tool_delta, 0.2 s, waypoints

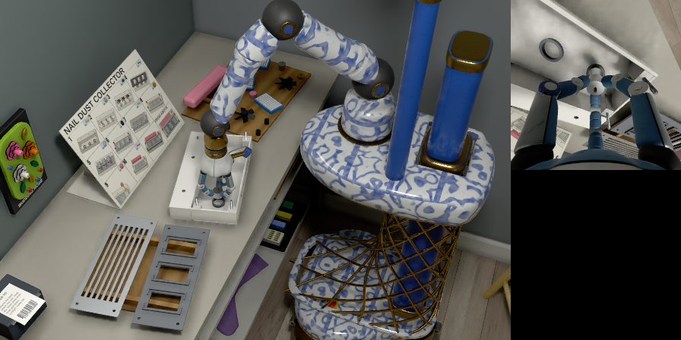R -122 1398 1316, -2 100 0, -13 0 -99, 22, tips 0 -19 146, 16 9 146, -17 9 146. Base. Camera 1462, -1 71 71, 100 1 0

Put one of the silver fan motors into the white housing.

R500500515500500500485t500514494i485490492m515489492 B500500500
